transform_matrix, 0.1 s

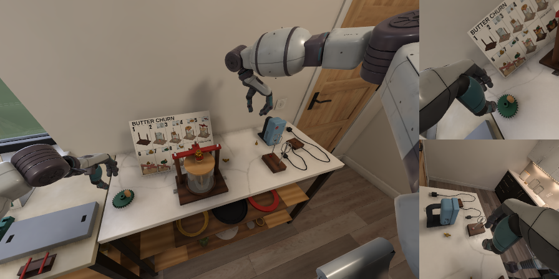R 698 -449 318, 0 0 -100, -66 -75 0, 32, tips 21 32 153, 34 84 154, 9 84 154. L 618 254 160, 0 0 -100, -97 23 0, 40, tips 21 -28 153, 34 -88 155, 9 -88 154. Base. Head -18 40. Camera 137 -26 677, 73 -24 -64, -31 -95 0
right matrix: 0.749 -0.663 0.004 0.698 -0.663 -0.749 -0.002 -0.449 0.004 -0.002 -1.000 0.318; gripper: 0.032; thumb: 0.021 0.032 0.153; index: 0.034 0.084 0.154; middle: 0.009 0.084 0.154
left matrix: -0.234 -0.972 -0.003 0.618 -0.972 0.234 -0.002 0.254 0.003 0.003 -1.000 0.160; gripper: 0.040; thumb: 0.021 -0.028 0.153; index: 0.034 -0.088 0.155; middle: 0.009 -0.088 0.154
base: 0.000 0.000 0.000
head: -0.311 0.691

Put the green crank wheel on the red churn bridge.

right matrix: 0.749 -0.663 0.004 0.698 -0.663 -0.749 -0.002 -0.448 0.004 -0.002 -1.000 0.318; middle: 0.009 0.085 0.154
left matrix: -0.234 -0.972 -0.003 0.618 -0.972 0.234 -0.002 0.254 0.002 0.002 -1.000 0.154; middle: 0.009 -0.089 0.154
head: -0.309 0.691
